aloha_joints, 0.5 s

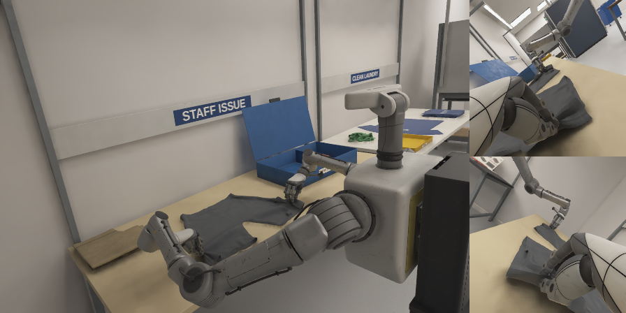R joints 41 49 -20 71 114 -87 -74, 657 -305 838, 0 40 -92, 0 92 40, 0, tips 18 48 132, 25 62 135, 7 60 135, -11 56 132. L joints 41 48 -20 72 113 -87 -73, 659 293 839, 0 -40 -92, 0 92 -40, 0, tips 18 -46 134, 25 -53 135, 6 -53 136, -12 -51 132. Torso joints 658. Base. Camera -279 827 1549, 74 -61 -29, -66 -75 -11
[0.724, 0.832, -0.344, 1.260, 1.977, -1.514, -1.277, 0.00, 0.018, -0.046, 0.134, 0.025, -0.053, 0.135, 0.006, -0.053, 0.136, -0.012, -0.051, 0.132, 0.720, 0.852, -0.349, 1.246, 1.997, -1.518, -1.298, 0.00, 0.018, 0.048, 0.132, 0.025, 0.062, 0.135, 0.007, 0.060, 0.135, -0.011, 0.056, 0.132, 0.658, 0.000, 0.000, 0.000]

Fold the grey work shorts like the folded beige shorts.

[0.714, 0.824, -0.341, 1.240, 1.976, -1.518, -1.303, 0.00, 0.021, -0.069, 0.124, 0.021, -0.039, 0.129, 0.006, -0.045, 0.132, -0.012, -0.052, 0.132, 0.711, 0.843, -0.346, 1.224, 1.996, -1.522, -1.323, 0.00, 0.019, 0.061, 0.127, 0.023, 0.049, 0.131, 0.006, 0.054, 0.132, -0.011, 0.055, 0.132, 0.658, 0.000, 0.000, 0.000]
